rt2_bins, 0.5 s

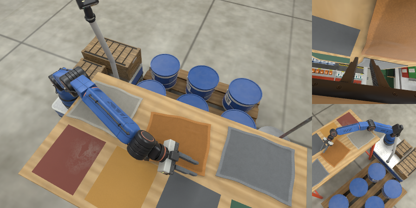R 570 1017 878, -14 82 -55, -99 -17 0, 38. Camera 801 931 1711, -48 -20 -86, -40 92 1

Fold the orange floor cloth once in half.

0 126 127 117 128 128 128 179
